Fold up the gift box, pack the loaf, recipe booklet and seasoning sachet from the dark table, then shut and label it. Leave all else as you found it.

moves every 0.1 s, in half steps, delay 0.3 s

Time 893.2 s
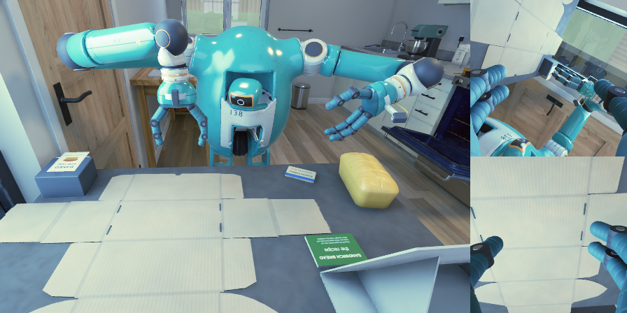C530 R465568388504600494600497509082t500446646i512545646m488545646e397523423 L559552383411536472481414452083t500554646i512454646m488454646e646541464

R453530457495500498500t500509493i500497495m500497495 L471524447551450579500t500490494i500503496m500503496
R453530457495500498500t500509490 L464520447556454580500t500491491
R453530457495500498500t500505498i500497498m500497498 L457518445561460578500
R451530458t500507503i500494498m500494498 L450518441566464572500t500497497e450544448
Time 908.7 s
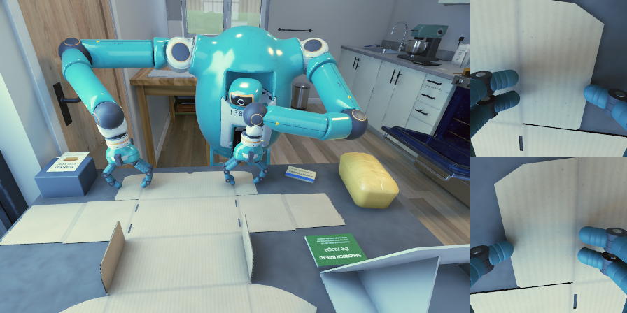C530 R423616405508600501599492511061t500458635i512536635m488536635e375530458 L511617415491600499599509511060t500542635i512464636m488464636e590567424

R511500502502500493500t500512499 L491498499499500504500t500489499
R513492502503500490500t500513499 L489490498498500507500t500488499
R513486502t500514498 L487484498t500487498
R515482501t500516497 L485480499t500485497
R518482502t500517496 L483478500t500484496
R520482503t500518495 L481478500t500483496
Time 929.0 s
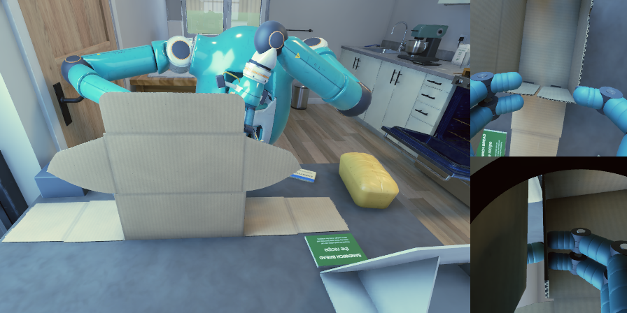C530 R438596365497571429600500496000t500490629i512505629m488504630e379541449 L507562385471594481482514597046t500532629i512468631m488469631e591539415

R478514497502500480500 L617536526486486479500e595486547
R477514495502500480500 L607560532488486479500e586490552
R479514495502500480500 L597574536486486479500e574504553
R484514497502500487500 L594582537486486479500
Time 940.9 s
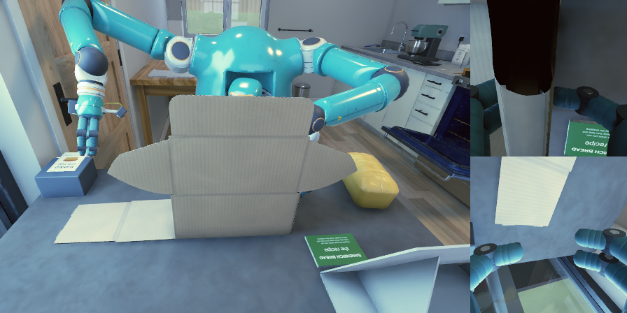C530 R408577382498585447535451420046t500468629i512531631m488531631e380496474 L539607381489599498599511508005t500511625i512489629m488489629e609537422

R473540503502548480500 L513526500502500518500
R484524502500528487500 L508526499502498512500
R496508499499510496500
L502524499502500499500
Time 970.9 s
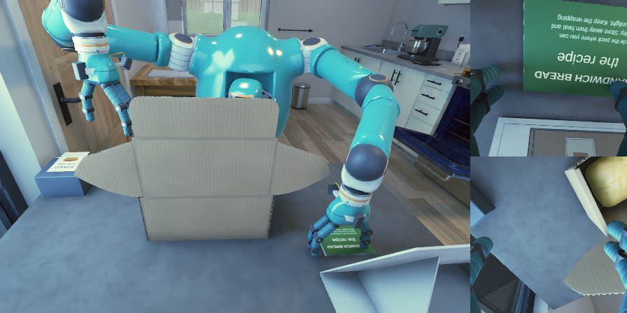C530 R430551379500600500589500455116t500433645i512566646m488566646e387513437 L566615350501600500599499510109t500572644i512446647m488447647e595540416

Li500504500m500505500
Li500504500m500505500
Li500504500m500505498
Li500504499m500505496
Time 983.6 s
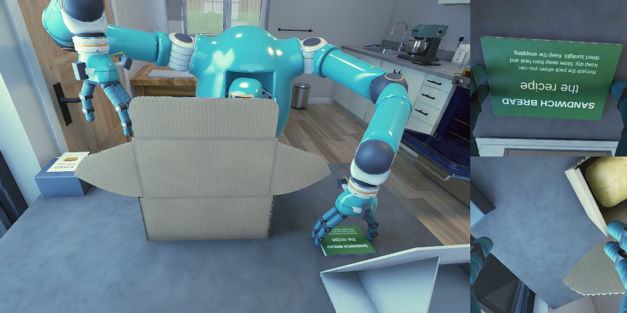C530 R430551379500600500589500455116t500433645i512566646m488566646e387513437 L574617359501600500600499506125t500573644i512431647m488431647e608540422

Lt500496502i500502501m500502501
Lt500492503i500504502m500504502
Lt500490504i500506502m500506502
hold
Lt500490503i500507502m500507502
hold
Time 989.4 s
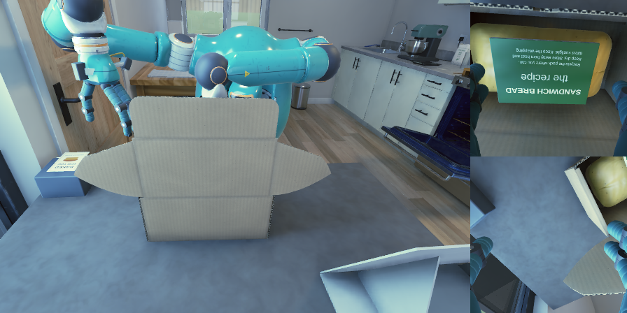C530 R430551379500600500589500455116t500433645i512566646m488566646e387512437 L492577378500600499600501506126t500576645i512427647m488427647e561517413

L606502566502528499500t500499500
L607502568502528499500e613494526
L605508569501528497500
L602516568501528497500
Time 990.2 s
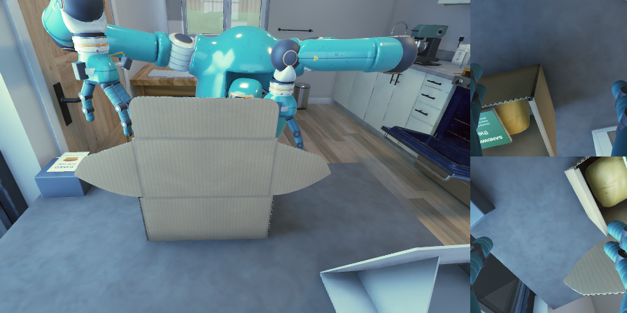C530 R430551379500600500589500455116t500433645i512566646m488566646e387513437 L535577406500600499596500472126t500575646i512426647m488426647e611517423

L578564572504502499500e571518562
L576562571
L550540546504500499500
L519516519
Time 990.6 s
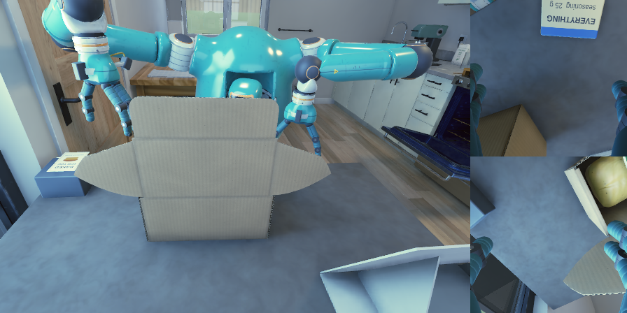C530 R430551379500600500589500455116t500433645i512566646m488566646e387513437 L553590423499600500592500461126t500575645i512426647m488426647e629523436

hold
hold
hold
hold
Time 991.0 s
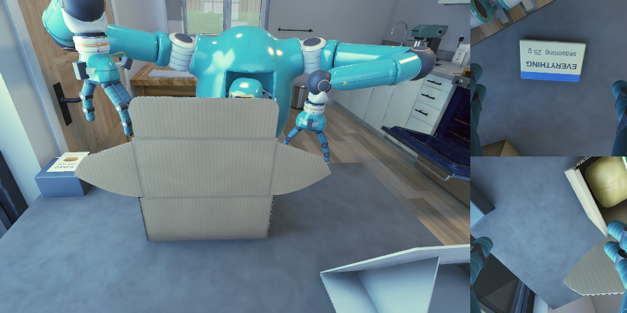C530 R430551379500600500589500455116t500433645i512566646m488566646e387513437 L562597431500600502592501461126t500575645i512426647m488426647e634524442

L499532498498500501500t500493500i500506500m500506500
L501564496496500499500t500488500i500512500m500512500
L501576497i500510499
L499570498498498501500t500499501i500499500m500499500
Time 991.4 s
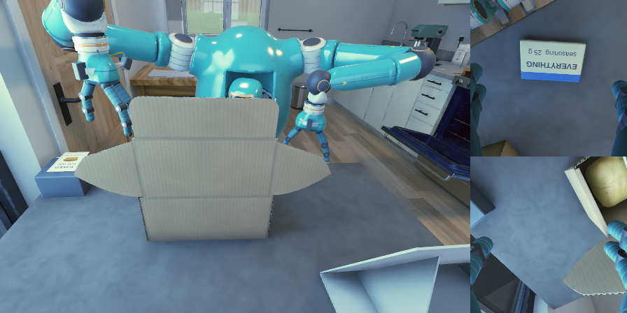C530 R430551379500600500589500455116t500433645i512566646m488566646e387513437 L562597431500600502592501461126t500575646i512427647m488426647e634526442

L499552498t500502499i500500499m500500499
L500532500498500501500t500500499i500502499m500502499
L500514500t500497499i500503499m500503499
Lt500497500i500501500
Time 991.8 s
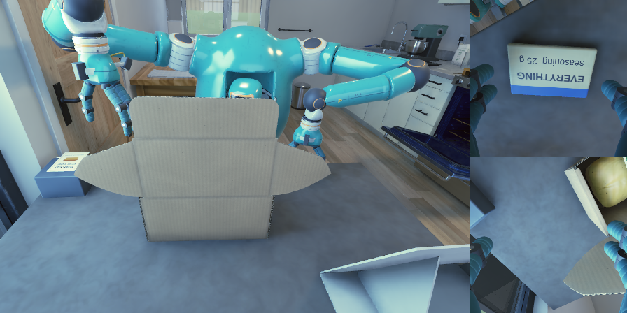C530 R430551379500600500589500455116t500433645i512566646m488566646e387513437 L562613431500600500592500462114t500566646i512435647m488435647e633536441

Lt500493501i500504501m500504501
L500500500t500499500i500501500m500501500
hold
L500504500i500498500
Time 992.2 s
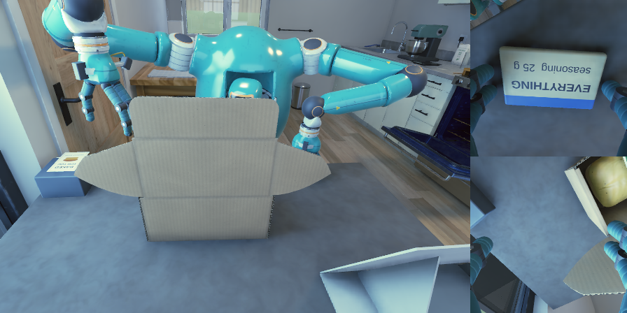C530 R430551379500600500589500455116t500433645i512566646m488566646e387513437 L562616430500600500592500461109t500564645i512438646m488438646e633537441

L500506500m500499500
hold
Lm500499500
hold
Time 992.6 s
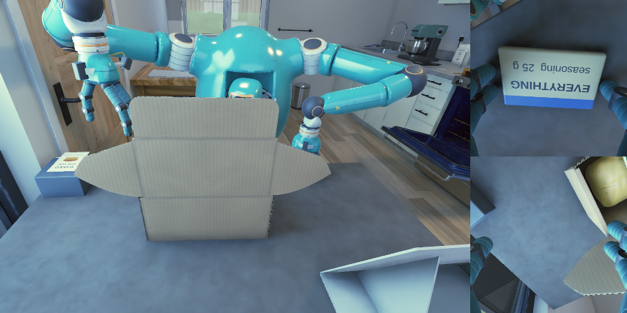C530 R430551379500600500589500455116t500433645i512566646m488566646e387513437 L562616430500600499592500461107t500563645i512438647m488439647e633537441

hold
L500502500t500495500i500504500m500505500
L500500500
Li500505500m500505500
Lt500496500i500505500m500505500
Li500505500m500505500
Lt500502500i500505500m500501500
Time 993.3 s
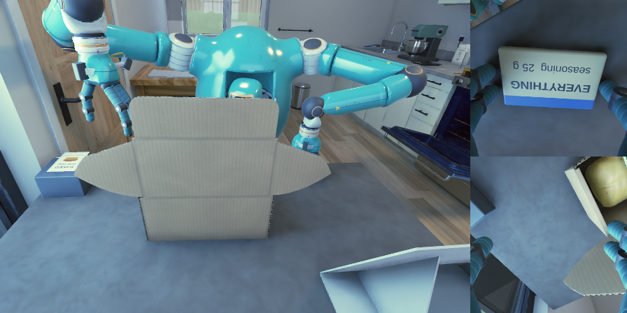C530 R430551379500600500589500455116t500433645i512566646m488566646e387513437 L562616430500600500592500461101t500560645i512441647m488442647e633537441

Li500505500
Lt500497501i500502500m500502500
Lt500493501i500504501m500506501
Lt500490501i500505501m500507501
Lt500492501i500506501
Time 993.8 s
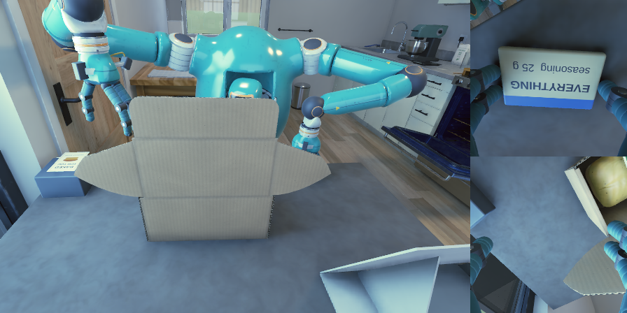C530 R430551379500600500589500455116t500433645i512566646m488566646e387513437 L562616430500600500592500461099t500561645i512445646m488444646e633537441

Lt500492501i500508501m500507501
hold
Lm500507500
L500500500t500492500i500507500
L500498500
L500496500
L500490500
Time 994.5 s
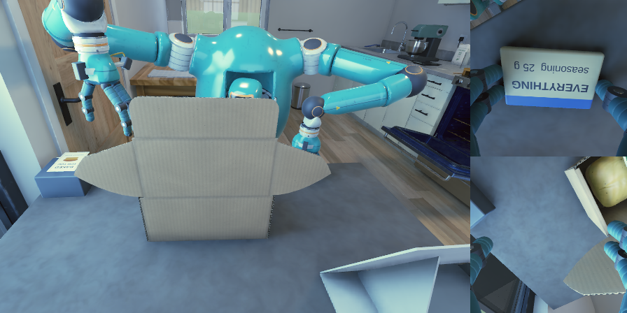C530 R430551379500600500589500455116t500433645i512566646m488566646e387513437 L562616431500600500592500461092t500557646i512447647m488447647e633537441

L500486500
L500476500
L500462500500498500500
L500434494500490500500
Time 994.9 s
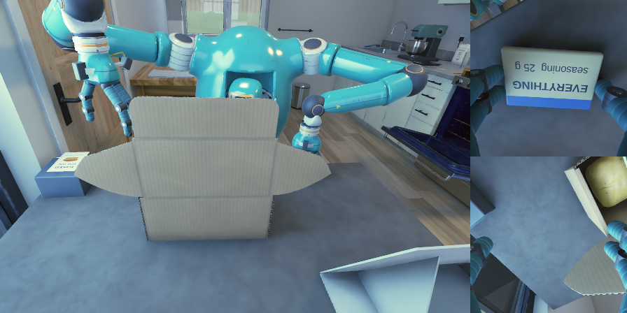C530 R430551379500600500589500455116t500433645i512566646m488566646e387513437 L562614430500600500592500461090t500556645i512449647m488448647e633536441

L500406487500480500500t500491500i500507500m500507500
L501392485500476500500
L498394482502476499500e498428505
L482402474502476499500
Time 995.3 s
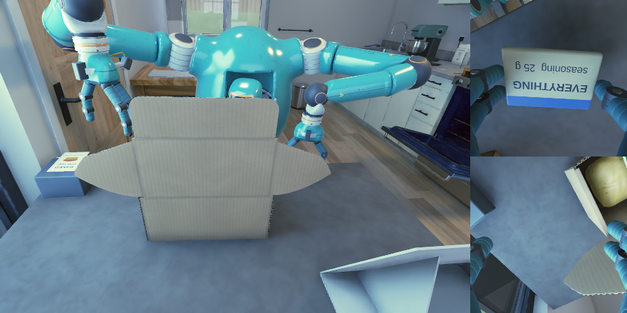C530 R430551379500600500589500455116t500433645i512566646m488566646e387513437 L562600429500600499595500469090t500555645i512449647m488449647e634527442

L461414463502476499500
L436446451502476499500
L418474442500476500500
L409492441500476500500
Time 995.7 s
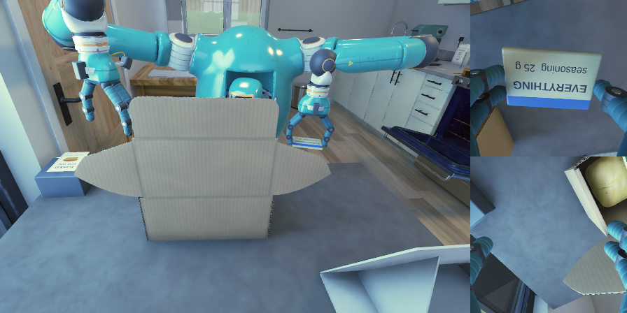C530 R430551379500600500589500455116t500433645i512566646m488566646e387513437 L558579423500600500599500487088t500554645i512449647m488449646e631514440

L407498440500478500500
L407500440500486500500
L407500442e410500455
L409500441499500503500e408498462
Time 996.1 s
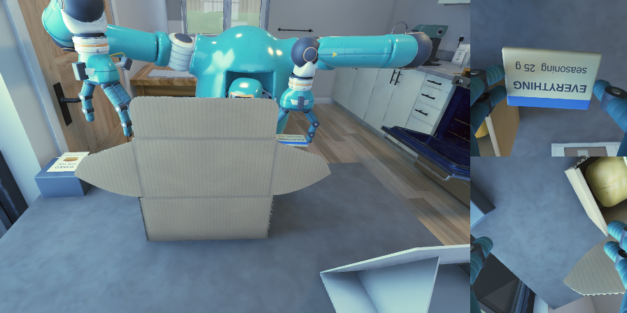C530 R430551379500600500589500455116t500433645i512566646m488566646e387513437 L539575410501600500600499504088t500554645i512449647m488449646e612515424

L407500440
L407500440
L407498440
L408500439
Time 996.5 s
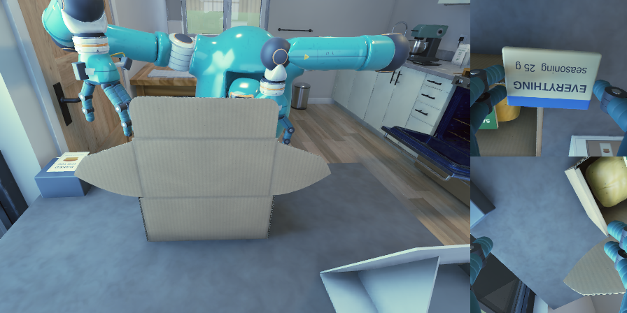C530 R430551379500600500589500455116t500433645i512566646m488566646e387513437 L519575397500600501600499507088t500554645i512449647m488449646e591515415

L408500439
L411500440
L415500445
L445500464
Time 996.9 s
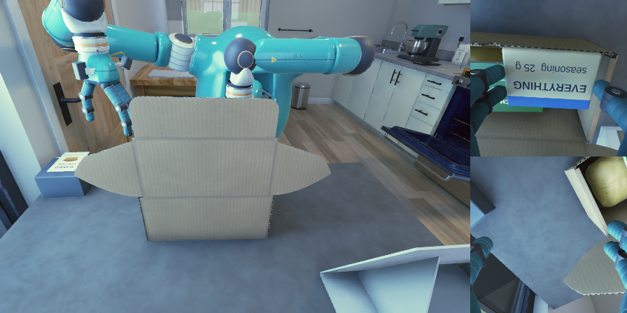C530 R430551379500600500589500455116t500433645i512566646m488566646e387513437 L499575383501600501600499507088t500554645i512449647m488449646e567517412

L479500484
hold
hold
L500500500498500501500
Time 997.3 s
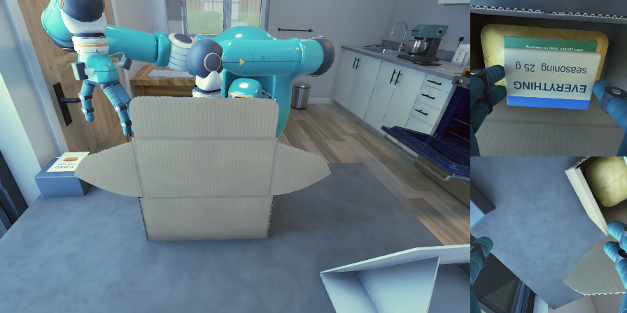C530 R430551379500600500589500455116t500433645i512566646m488566646e387513437 L487575375501600501600499507088t500554645i512449647m488449646e550518415

hold
L502514499e502500499
L501544497
L499562496
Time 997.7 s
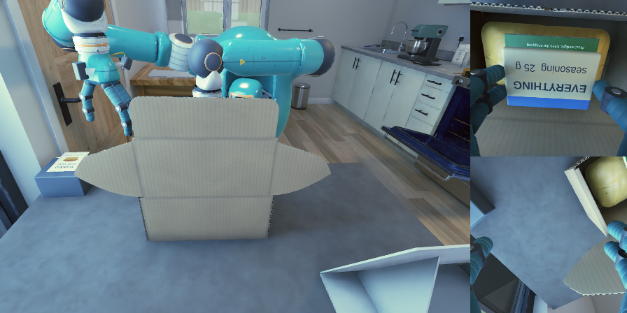C530 R430551379500600500589500455116t500433645i512566646m488566646e387513437 L487575375500600500600500507088t500554645i512449647m488449646e551518414

L499552498
L499528498
L500510500
L500504500
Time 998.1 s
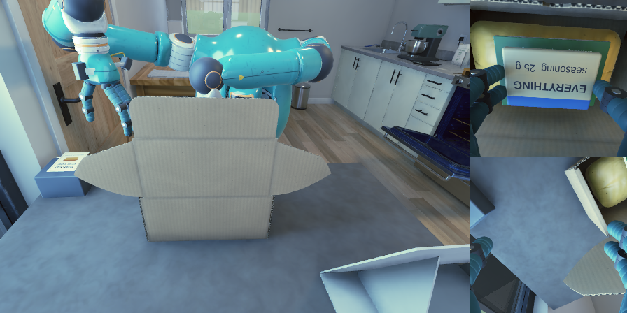C530 R430551379500600500589500455116t500433645i512566646m488566646e387513437 L487586375500600500600500507088t500554645i512449647m488449646e551524414

hold
hold
R511486494495504491500 Lt500495500i500505500m500505500
R520472491490508484500 L500498500t500498500i500502500m500502500
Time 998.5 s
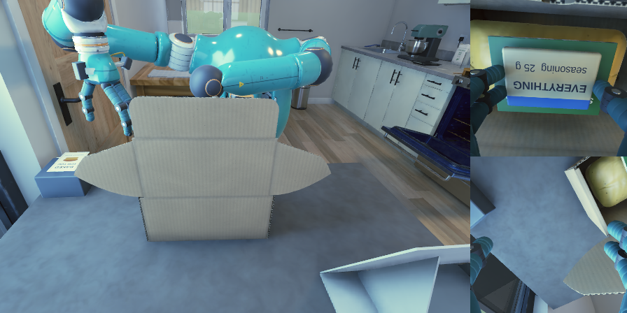C530 R430551379500600500589500455116t500433645i512566646m488566646e387513437 L487587375500600499600500507088t500554645i512449647m488449646e551524414

R524466489487510481500 L500494500t500501500i500499500m500499500
R524466489486510479500 L501488502t500502500i500497500m500497500
R524466489486510479500 L505450502t500503500i500496500m500496500
R524468489487508481500 L513412502499498503500t500504500i500496500m500496500
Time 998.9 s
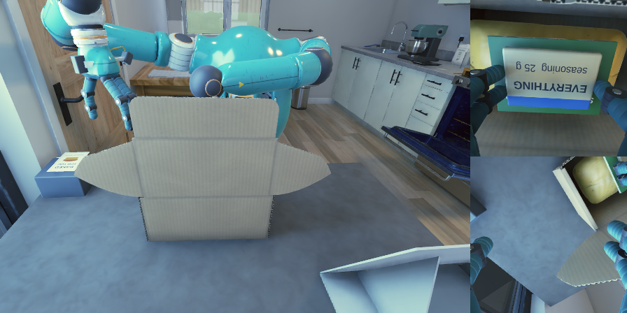C530 R434546377509599494587489452116t500433645i512566646m488566646e387512438 L487587375500600499600500507090t500555645i512449646m488449646e550524414

R525468487485508482500 L529394505494486513500t500509500i500489500m500489500e564440494
R527470486487510481500 L547400507491472522500t500510500i500488500m500488500e606444492
R528470484487510481500 L560404507487462530500m500491500e628454497
R528476482487508481500 L566412506485458535500e636466507
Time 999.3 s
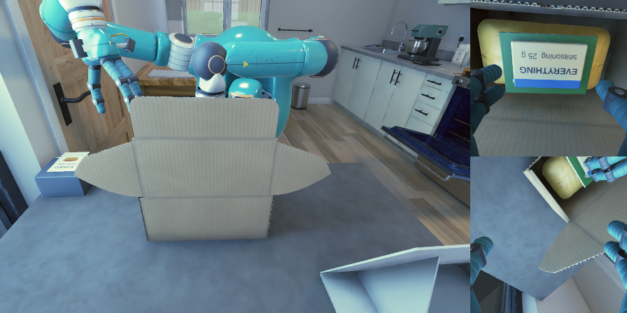C530 R439539375523596483580472448116t500433645i512566646m488566646e385510441 L490571375496600497599504511101t500560645i512443647m488443647e557516413

R526476478484508480500 L568410506483458536500t500501501
R527480475484510480500 L568412506485458535500t500500501
R527490474487510481500 L568416499485458535500
R527492469487508481500 L567420485485458535500t500499500
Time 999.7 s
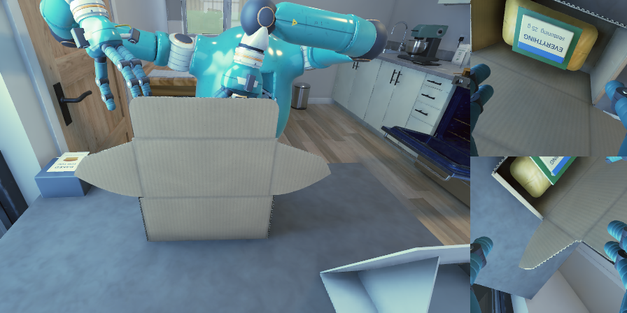C530 R446533370535589471572455447116t500433645i512566646m488566646e385510442 L503550376475595480587531537117t500568645i512434647m488434647e586507416

R529494468486508479500 L563436457485456535500
R525496470487510481500 L555454438484460533500
R515498482492506488500 L533476455490476520500
L511492483
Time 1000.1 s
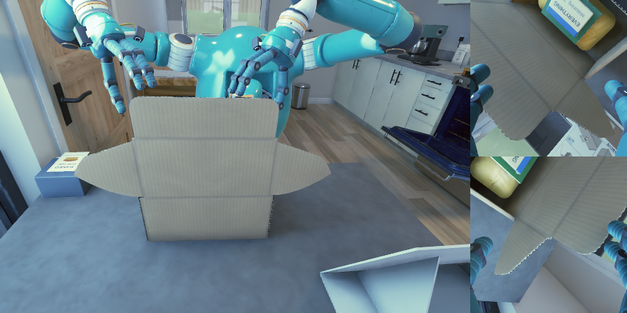C530 R452530364545580460560440447116t500433645i512566646m488566646e384512442 L517533372461582458560557556116t500567646i512434647m488434647e607504424

hold
hold
L500500500500500500500
hold
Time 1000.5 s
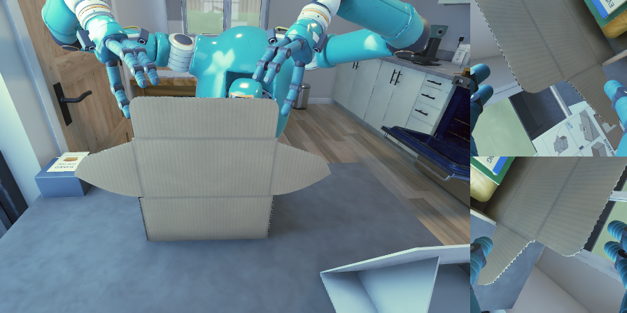C530 R454530362548576456555435448116t500433645i512566646m488566646e384513443 L522530366459576450548565559116t500567646i512434647m488434647e611505426

R499502498
hold
R499502498
hold
hold
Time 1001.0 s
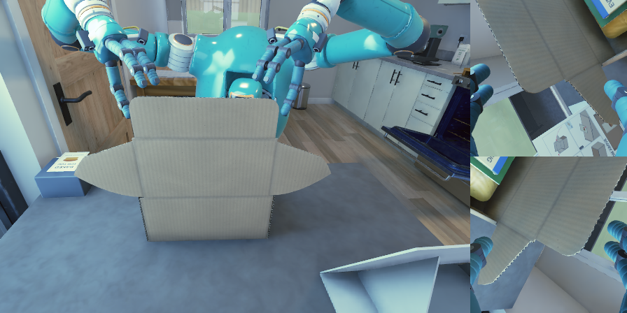C530 R454530361548576456555435448116t500433645i512566646m488566646e384513442 L522530366459576450548565559116t500567646i512434647m488434647e611505426

hold
R514522486500498500500 L488522485500502500500
R529544473500496500500 L475544471e479518484
R533554467500496500500 L470556464500504500500
R528548471500492500500 L473548467498508501500
R516530486499476498500 L486530484499524503500
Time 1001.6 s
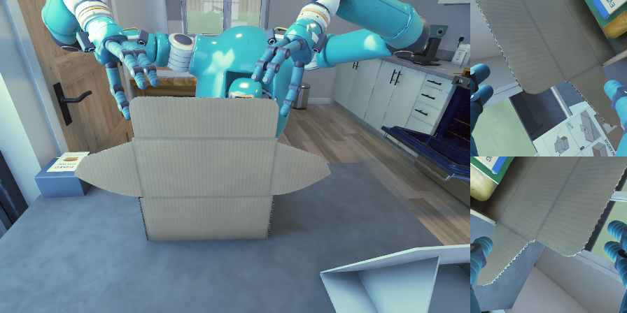C530 R456533360548576456556435449116t500433645i512566646m488566646e385515439 L520533364459576450549565558116t500567646i512434647m488434647e609508424

R504508501499460498500e509514484 L497508499499542503500
R498500507499450498500e511512483 L504498505497550503500
R498500505499448498500i500499501 L504500505497550503500
R497502503499448498500 L501500504498552501500
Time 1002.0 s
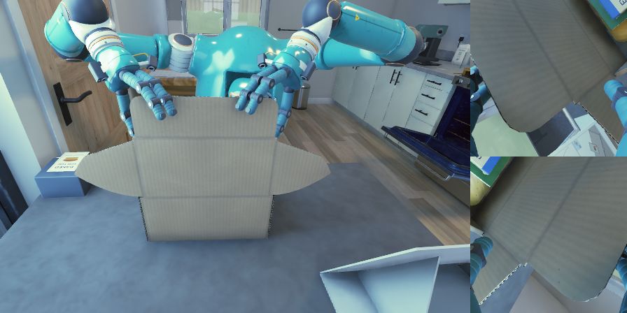C530 R461542355556576466564435459116t500433645i512567646m488566646e388520434 L515541359450576458558565548116t500567646i512434647m488434647e607514421

R498502505499450498500 L499500504498552501500
R497500510500454500500 L501500510498546501500
R496500514498458501500 L503500514500540500500
R497500516498462501500i500499500 L501500515499538498500
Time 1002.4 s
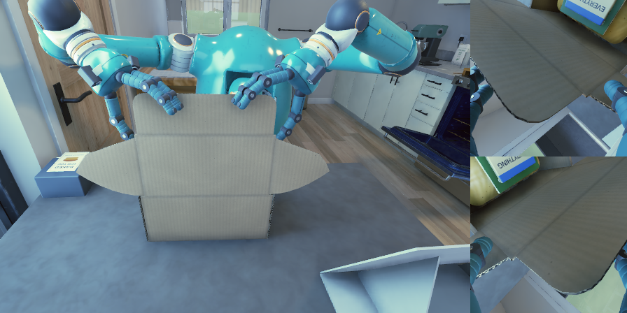C530 R461542357565575486573434483117t500433645i512567647m488566646e393524427 L516541361438575477570566526116t500567646i512434647m488434647e606520420

R497502516499460504500 L499502515499540496500e473496488
R498506518497452516500i500498500 L500506517497546484500
R499510522492448526500 L500512519494550472500
R497514522485454537500e529474479 L498516520490544461500
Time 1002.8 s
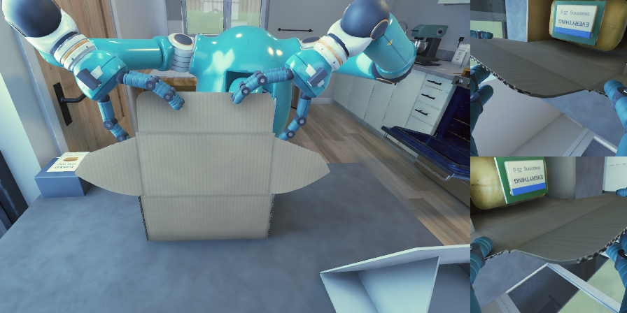C530 R460542360566575506575434506117t500433645i512567647m488566646e399525421 L516542364434575498575566503116t500567646i512434647m488434647e601522418

R497520520479462543500i500496501e514462493 L500522517486534454500t500502499
R497524516478474546500e505460502 L501524515483522451500t500503499
R497528510478486546500i500494502e501472504 L500526511481510452500
R499526504479496541500i500493502 L499524504483502457500
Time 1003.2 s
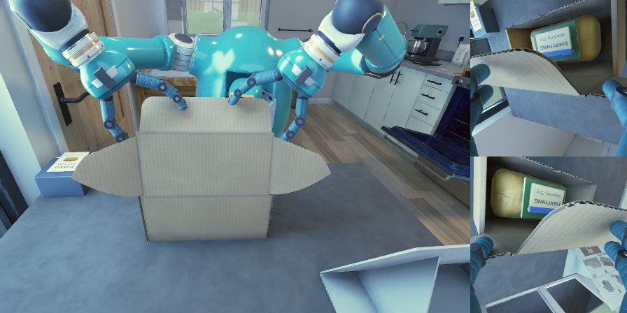C530 R459545365543588520581452535117t500434646i512569645m488566646e405520417 L516545369454588514584548475115t500565646i512434647m488434647e588515415

R500524500480500535500i500492502 L497522499485498463500t500502500
R501524497482506532500t500498500i500497501m500497502 L499518496487492469500t500502500
R502524495485508531500i500501500e511484494 L499516496490490472500t500502500
R502518495490506520500t500498500i500503500m500492503e509480497 L499512496493492481500
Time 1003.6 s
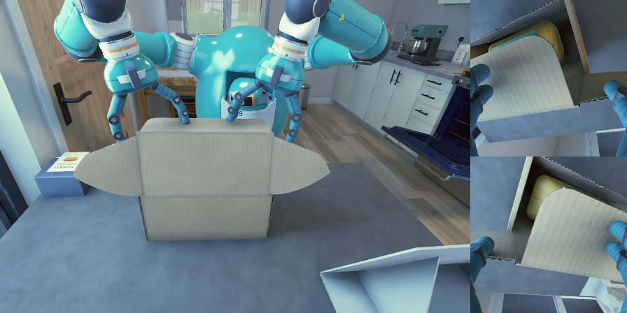C530 R458549367513599508588485546116t500434646i512565647m488569645e406515417 L517550371486599505593514465116t500567645i512434647m488434647e580509414

R497502497495506510500t500498499m500491503e503484503 L503498497t500499500
R476454498494512500500t500500499m500490503 L523452500494492502500
R455418493491518493500t500501500 L544416499491484510500
R457436468485530482500i500500499m500492501 L546432475485472518500
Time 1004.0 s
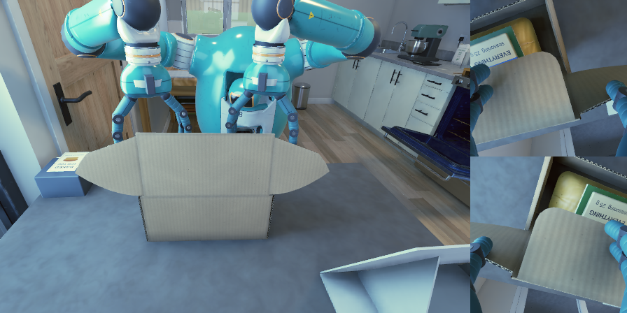C530 R458553366497600499590503543119t500432646i512565647m488571646e408512417 L517553370504600498595496470118t500569645i512434647m488434647e575507414

R470474440480540473500m500495501 L536472447479460524500e556492510
R476496426479544469500m500502499 L532494429478456527500
R474494426479546469500m500505499 L532492429476456528500
R472494433477546470500 L534494435474454528500
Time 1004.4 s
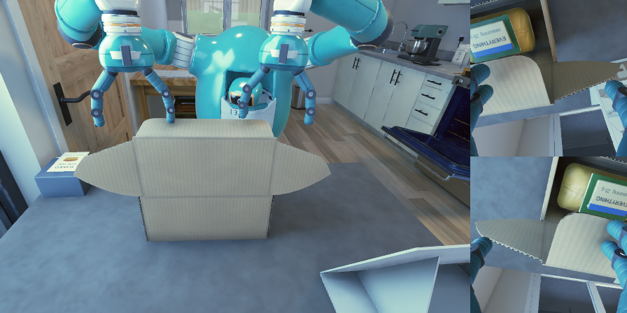C530 R451540361505599490596497526114t500433645i512566647m488561648e403508421 L525540366495599489599503486117t500568645i512434647m488434647e586502417

R472504438477546470500 L537506442474454528500
R472520446477544470500 L536520451476454528500
R472532457477544470500 L532530459476456528500
R475538471477546470500 L528536471474456528500
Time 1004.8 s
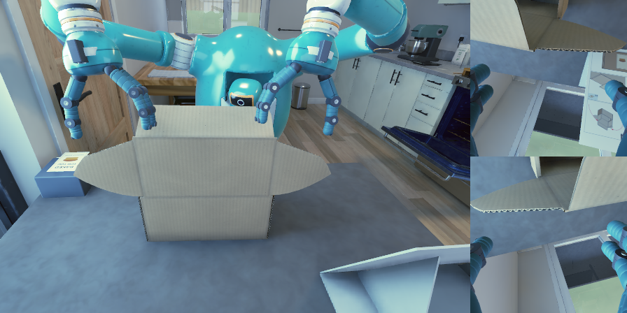C530 R445539345521593470597476495115t500433646i512566646m488565647e398512424 L532539351483593466595524518117t500568645i512434647m488434647e597505419

R477540483477546470500 L526540484474454528500
R477542489477546470500 L525542491476454530500
R480540492479542471500 L523542492478458527500
R488526496487524481500 L513526495487474517500
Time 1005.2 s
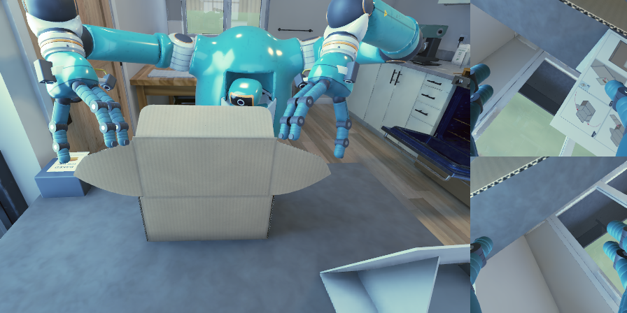C530 R440546336527581447582452469115t500433646i512566646m488565647e389518433 L539545343481580443578548540117t500568645i512434647m488434647e609513423

R496510499495508493500 L504508499e506502504
hold
R502500499
hold
